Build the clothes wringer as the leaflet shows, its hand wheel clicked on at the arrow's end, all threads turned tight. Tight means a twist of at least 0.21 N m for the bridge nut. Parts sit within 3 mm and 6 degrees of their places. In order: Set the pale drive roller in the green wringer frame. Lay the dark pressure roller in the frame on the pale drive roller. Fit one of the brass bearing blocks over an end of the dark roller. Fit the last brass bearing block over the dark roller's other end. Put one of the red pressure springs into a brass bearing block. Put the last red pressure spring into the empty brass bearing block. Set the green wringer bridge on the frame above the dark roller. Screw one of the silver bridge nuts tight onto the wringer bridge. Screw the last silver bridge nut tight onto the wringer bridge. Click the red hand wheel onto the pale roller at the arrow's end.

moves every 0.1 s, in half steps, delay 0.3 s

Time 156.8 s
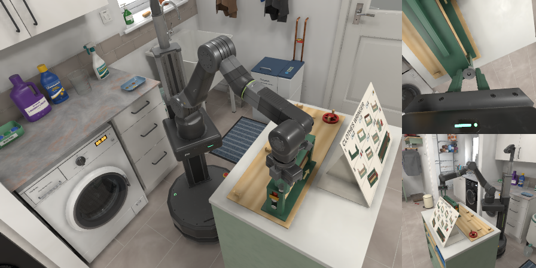C541 R545691386501600500544500410029e501599461

R498496501502608499500
R498496501502608499500
R498496501502608499500
R498496501502608499500
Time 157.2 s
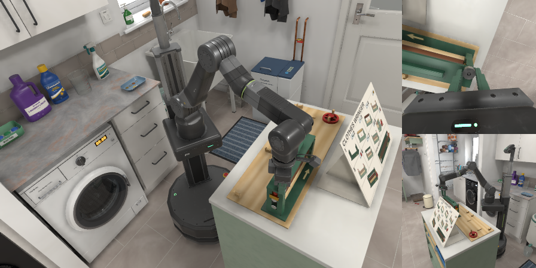C541 R545691386501600500464500407029e501599461

R496496502502608499500
R496496502500608500500
R496496502500608500500
R496496502500608500500
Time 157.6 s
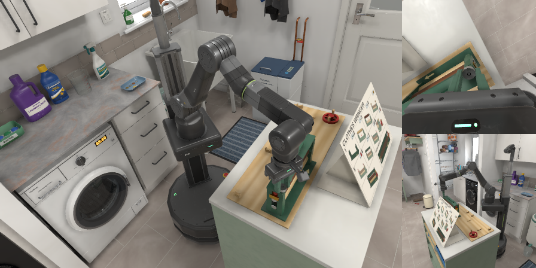C541 R545691386500600500407500463029e502600461

R496496502500608500500
R496496502500608500500
R496496502502608499500
R496496502502608499500
